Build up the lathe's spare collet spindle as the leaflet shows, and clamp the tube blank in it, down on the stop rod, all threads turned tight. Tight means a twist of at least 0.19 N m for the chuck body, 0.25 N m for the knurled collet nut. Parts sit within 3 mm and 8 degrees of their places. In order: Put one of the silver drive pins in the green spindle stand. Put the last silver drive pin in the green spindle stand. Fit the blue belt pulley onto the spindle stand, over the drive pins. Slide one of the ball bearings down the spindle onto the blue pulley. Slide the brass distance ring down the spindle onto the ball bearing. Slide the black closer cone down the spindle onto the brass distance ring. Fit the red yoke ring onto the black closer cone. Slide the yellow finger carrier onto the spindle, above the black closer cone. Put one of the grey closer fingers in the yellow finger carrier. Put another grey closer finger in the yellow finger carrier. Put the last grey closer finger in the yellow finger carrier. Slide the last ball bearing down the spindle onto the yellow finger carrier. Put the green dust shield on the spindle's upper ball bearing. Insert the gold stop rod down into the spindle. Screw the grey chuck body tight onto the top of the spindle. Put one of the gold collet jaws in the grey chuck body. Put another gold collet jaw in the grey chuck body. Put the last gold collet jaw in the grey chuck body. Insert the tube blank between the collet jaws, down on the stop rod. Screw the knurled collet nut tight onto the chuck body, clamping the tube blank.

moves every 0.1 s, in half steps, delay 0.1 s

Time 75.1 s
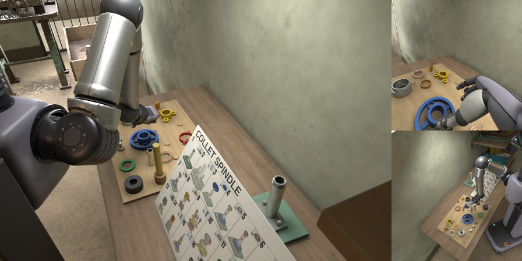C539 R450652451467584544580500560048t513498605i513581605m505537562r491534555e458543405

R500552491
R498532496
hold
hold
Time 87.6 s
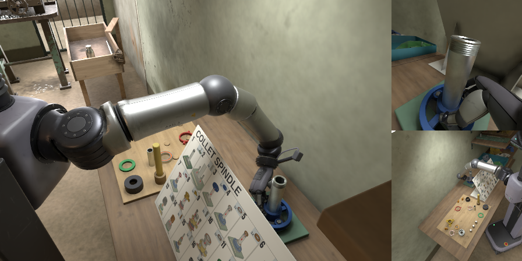C539 R549669370535581453419501442032t514506605i514564605m506538552r491536547e507582382

R499498498t499500500i500499500
R499496498t500499500i500501500
R498492501t500498500i500503500
R494486507t501497500i501504500
R489476514t500493499i500510500m500499502r500499502
R476460526500498500500t500491499i500515500m500499506r500499504
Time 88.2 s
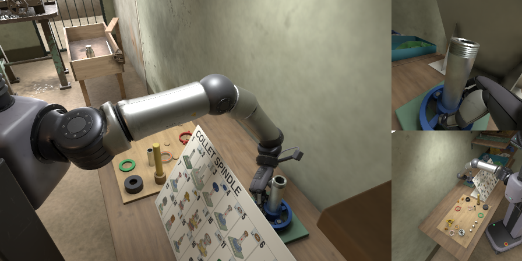C539 R549668371535581453419501442037t514503605i514568605m506538552r491536547e507581382

R465446540500494500500t499494500i498512500m500498506r500499504
R446440561499472498500m500499506r500499505
R430444579499450498500t499500500m500500505r500499505
R414454593499432498500t500501500e435414560
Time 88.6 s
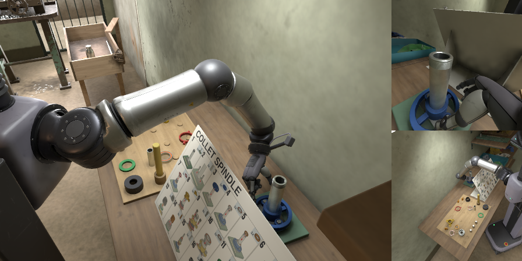C539 R544660378539581456424501436050t513496604i513581605m506536559r491534552e505573383

R407464601497426499500t500501500
R403472602497426499500r500500501
R402478605497426499500
R402484605499426498500
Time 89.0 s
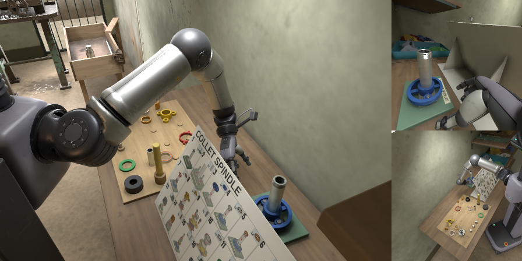C539 R530654395554580474455501411049t513497604i513581605m506536562r491534555e494561393

R400488606500426500500
R400490606500428500500
R400492606500428500500
R402494605499428498500
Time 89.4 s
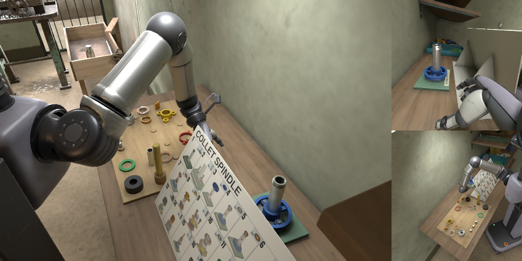C539 R514653413560580498495501400049t513497604i513581605m506536562r491534555e481555403

R402496605501428497500
R404498604501430497500
R403500607502430499500
R405502606502430499500e418502528
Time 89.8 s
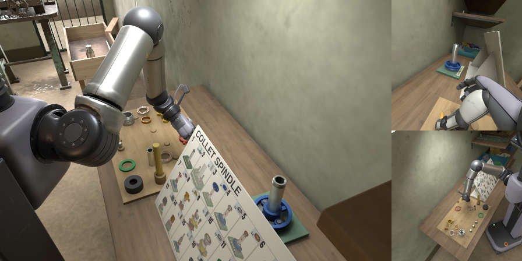C539 R499652431558579522535500406049t513497604i513581605m506536562r491534555e467553410

R405502606502428499500
R405504606502428499500
R406504608502428499500
R408506607502428499500
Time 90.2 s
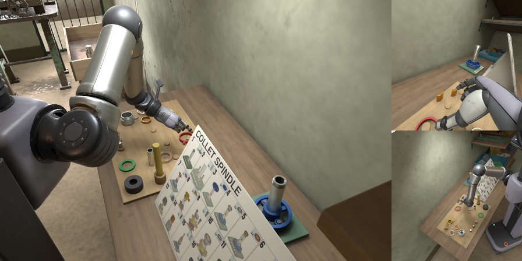C539 R483653449545578543569501427049t513497604i513581605m506536562r491534555e455554414

R408508607502428499500
R408510607502428499500
R408512607502426499500
R408514609502426499500e475526513
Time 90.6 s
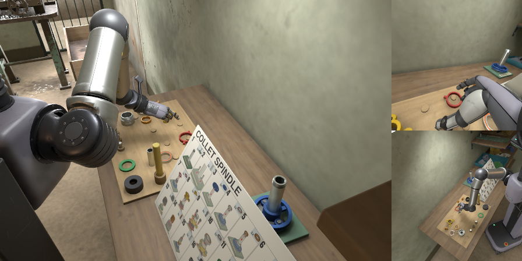C539 R468655467525578557592501460049t513497604i513581605m506536562r491534555e446557416

R410516608502424499500e492534517
R413520609502424499500
R416524606503424501500
R426526594503430501500
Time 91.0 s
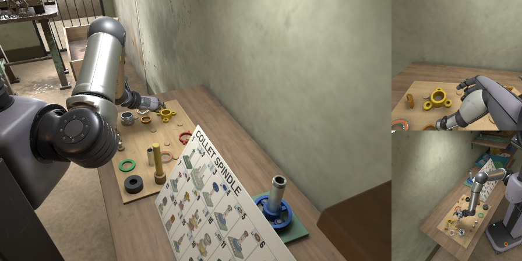C539 R453658485499578563600500501049t513497604i513581605m506536562r491534555e443562419

R437528579503440501500
R455530555503458501500
R471530537502476499500
R487522519
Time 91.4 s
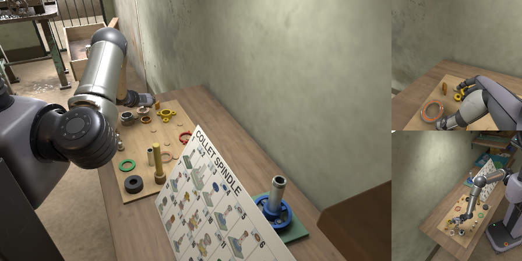C539 R442663498479577560595501532049t513497604i513581605m506536562r491534555e442569422

hold
R498502501
hold
hold
hold
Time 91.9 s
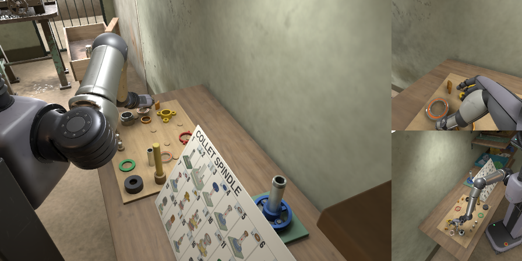C539 R441665500478577560594500534049t513497604i513581605m506536562r491534555e442573422

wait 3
R494504511e506516504
R490514526e516534506
R486526537
R487538539503498501500
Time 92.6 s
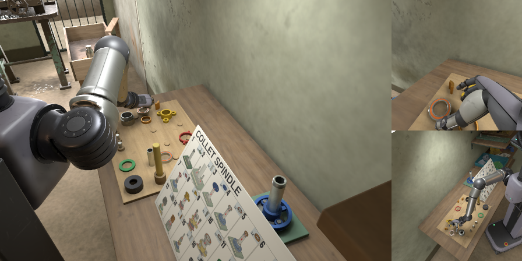C539 R440666502478577560594500534049t513497604i513581605m506536562r491534555e443575423

R488546527
R493548514
R497542503
R498532501
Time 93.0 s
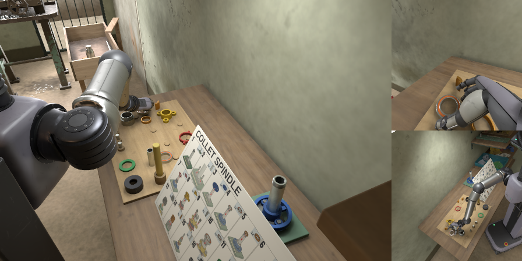C539 R438673507477576560594500535049t513497604i513581605m506536562r491534555e443585424

R497518499
hold
R499502498
hold
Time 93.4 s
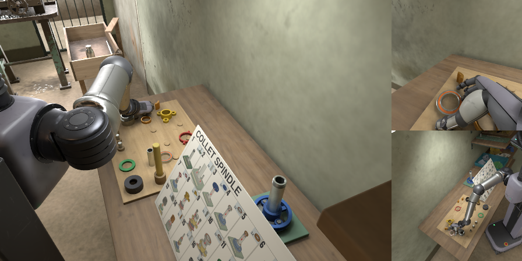C539 R438677507477576561594500535049t513497604i513581605m506536562r491534555e442589424

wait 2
Rt500505500i500495500
hold
Rt500505500i500495500
Rt500505500i500495500
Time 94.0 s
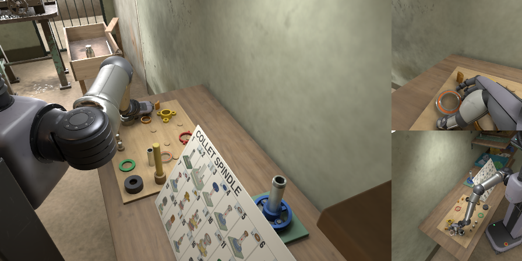C539 R438677507477576561594500535044t513500604i513577605m506536562r491534555e442589424

Rt500505500i500495500
Ri500495500
Rt500504500i500495500
Rt500504500i500495500
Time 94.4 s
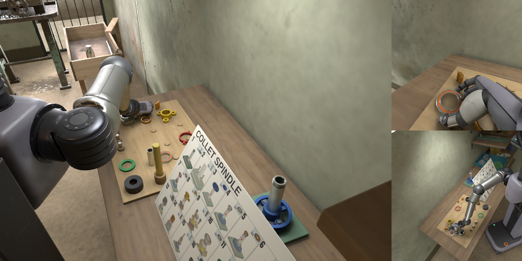C539 R438677507477576561594500535035t513506604i513571605m506536562r491534555e442589424

Rt500499500i500499500
Rt501509500i501490500m500500499r500500499
Rt501521498i502479497m500500498r500500498
Rt502530495i503471494m500500497
R499490498r500500498
R499478498t502531493i503471492m500500497r500500498
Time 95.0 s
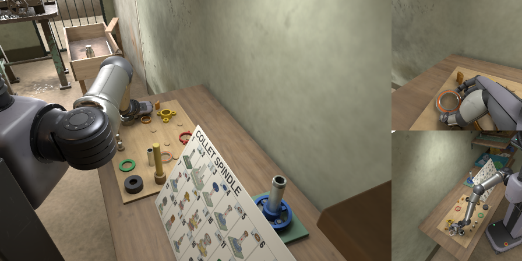C539 R438677507477576561594500535031t513508605i513568606m506536560r491534553e442589424

R499456498r500500498
R501432497m500500497r500500498
R509410491500508500500r500500498
R528392483500522500500
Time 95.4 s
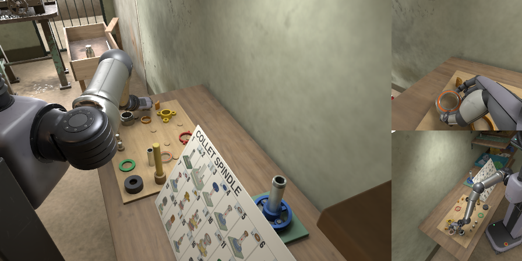C539 R439670507477576561594500535031t513509605i512568605m506536557r491534551e443584424

R546384471499536498500m500500498r500501498
R564386461500546500500
R577396448500552500500
R588406441498554501500m500501498r500501498
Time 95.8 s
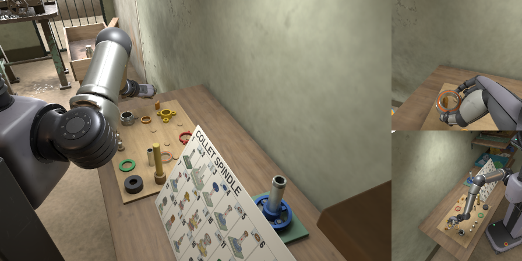C539 R447652502489576564599500517031t513509605i512568605m506536555r491535549e445569421

R593418434498556501500
R597426428498556501500
R597432424499556498500
R598438419499556498500
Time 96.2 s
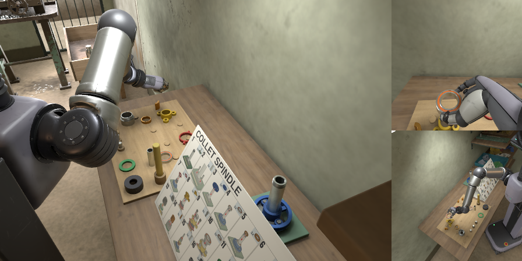C539 R462639492508576564599501486031t513509605i512568605m506537553r491536547e451557416

R599444417499558498500e530456465
R599450412500558500500e533460466
R600456409500558500500
R598460406500558500500
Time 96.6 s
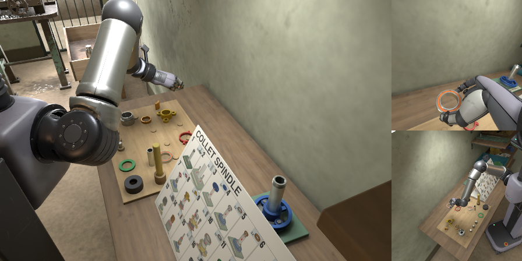C539 R479630479528576558590500456031t513509605i512568605m506537553r491536547e456549410

R597464404500558500500
R594466401499558498500
R593470399499558498500
R590474397497558499500
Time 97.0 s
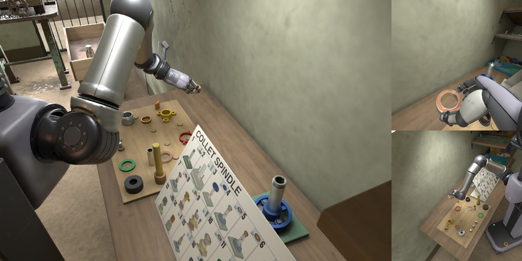C539 R496625463545576547572501430031t513509605i512568605m506537553r491536547e463544404

R589478395498558501500
R585482392500556500500
R582486389500556500500
R581488387500556500500
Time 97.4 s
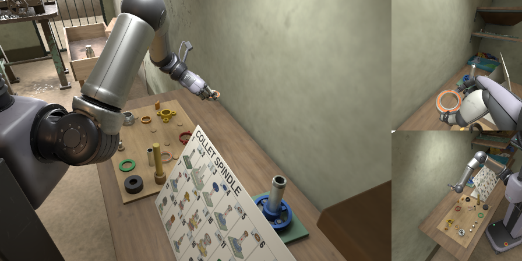C539 R511621446557577530546500411031t513509605i512568605m506537553r491536547e471542398

R578490386500558500500e540496462
R576494385499558498500
R573498384499558498500
R570500383499556498500t501530493r500501500
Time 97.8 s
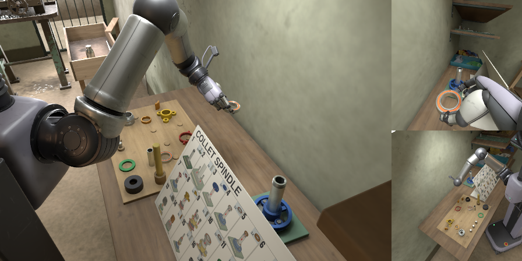C539 R524620427564576511516501401031t513509605i512568605m506537553r491536547e478541392

R569504379500556500500
R566508378500556500500
R563514376498556501500
R558516375498558501500
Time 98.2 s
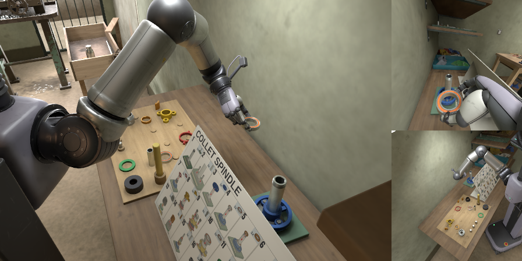C539 R536621407564577491485501401031t511509605i512568605m506537553r491536547e485542385

R556522374499558498500
R551526374499558498500
R546530381499554498500
R537534392500550500500
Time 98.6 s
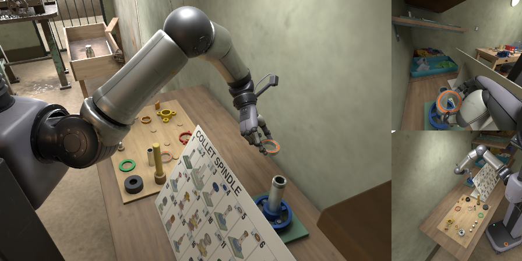C539 R545625386557577470454500411031t511509604i512568605m506537553r491536547e493546378

R527534413500538500500
R516532438
R508524464
R501514482499504498500
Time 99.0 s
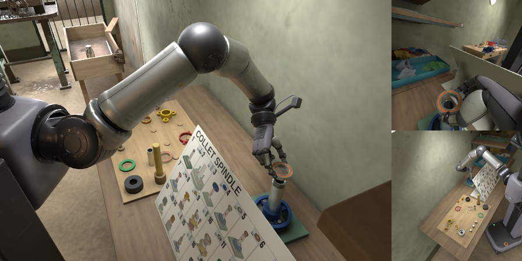C539 R550631372550577460437500422031t511509604i512568605m506537553r491536547e499551372

hold
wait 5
R496498502
Rt504530493
hold
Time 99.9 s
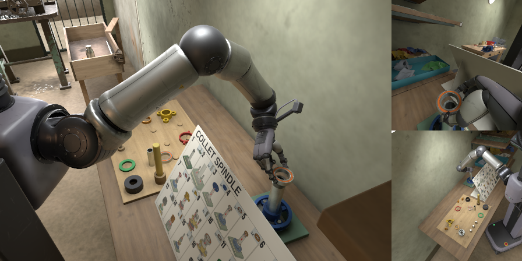C539 R550633371550576459436500423031t511509604i512568605m506537553r491536547e500552372

hold
R495504502498500496500
R493512503497500493500
R493516503
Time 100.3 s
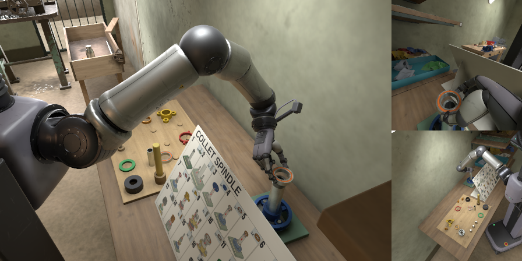C539 R550633371550576459436501423031t513509605i512568605m506537553r491536547e500552372

R494518501
R496518500
R497522499
R497542499
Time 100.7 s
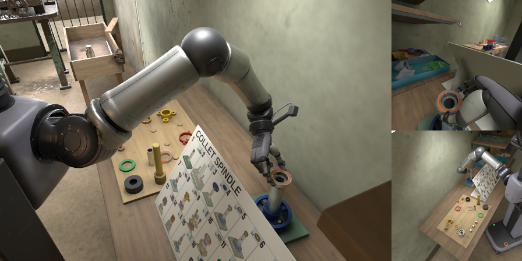C539 R549636371552574458436501423031t513509605i512568605m506537553r491536547e501554374

R498566501
R497592499
R498604501
R497606499
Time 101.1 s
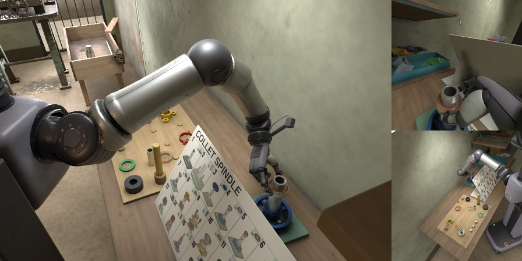C539 R549647371552574457436501423031t513509605i512568605m506537553r491536547e503560376

R497596499
R497572499t502529493
R497546499
R497522499
